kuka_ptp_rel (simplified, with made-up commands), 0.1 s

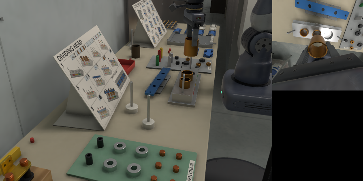R joints -14 0 110 0 71 -11, 326 65 223, -1 -1 -100, 42 -91 0, 58. Torso joints 548. Base. Camera 238 1178 551, 25 -85 -46, -96 -28 -1

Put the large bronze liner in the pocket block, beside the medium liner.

PTP_REL {A1 -0.15, A2 0.02, A3 -0.01, A4 -0.03, A5 0.00, A6 0.16}
GRIP(47.4)
SET_base({forward 2.7, left -18.5, turn_left -0.03})
